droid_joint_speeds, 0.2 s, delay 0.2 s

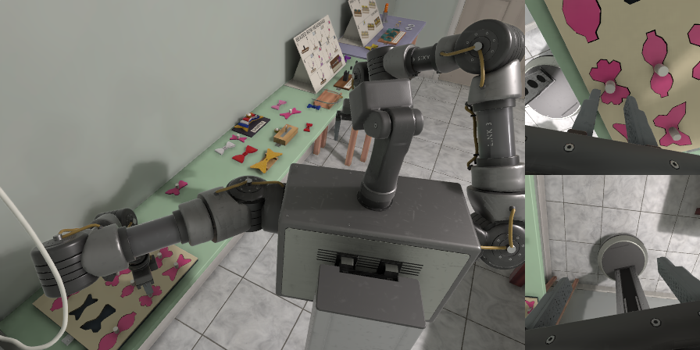R joints 148 -8 -132 98 -29 50 -157, 456 11 1310, 0 0 -100, 0 -100 0, 110. L joints 84 131 -119 125 -59 -15 25, 40 584 972, 0 0 -100, 80 59 0, 32. Torso joints 882. Base. Camera -476 122 1953, 73 14 -66, 19 -98 0

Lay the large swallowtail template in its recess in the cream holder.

[-0.01, 0.01, 0.01, 0.04, 0.00, -0.05, 0.02, 0.00, 0.03, -0.60, 0.28, 0.01, -0.27, 0.05, 0.68, 0.71, 0.014, 0.000, 0.000, 0.00]
